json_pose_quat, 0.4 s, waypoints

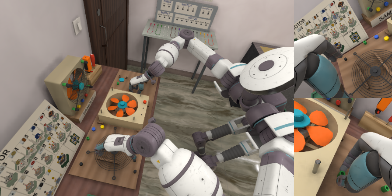R 717 -321 861, 5 12 -99, 94 -35 0, 0, tips 22 44 153, 24 74 154, 9 54 82. L 863 164 1017, 0 0 -100, -94 34 0, 119, tips 22 14 152, 30 -130 154, 6 -130 154. Base. Camera 860 443 1697, -20 -64 -74, -98 17 11
{"right": {"position": [0.717, -0.321, 0.861], "rotation": [0.038, -0.820, -0.568, -0.055], "gripper": 0.000, "thumb": [0.022, 0.044, 0.153], "index": [0.024, 0.074, 0.154], "middle": [0.009, 0.054, 0.082]}, "left": {"position": [0.863, 0.164, 1.017], "rotation": [0.002, -0.572, 0.820, 0.000], "gripper": 0.119, "thumb": [0.022, 0.014, 0.152], "index": [0.030, -0.130, 0.154], "middle": [0.006, -0.130, 0.154]}, "base": [0.000, 0.000, 0.000]}

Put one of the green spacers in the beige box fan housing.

{"right": {"position": [0.720, -0.301, 0.939], "gripper": 0.001, "thumb": [0.023, 0.054, 0.150], "index": [0.026, 0.064, 0.151], "middle": [0.009, 0.055, 0.079]}}
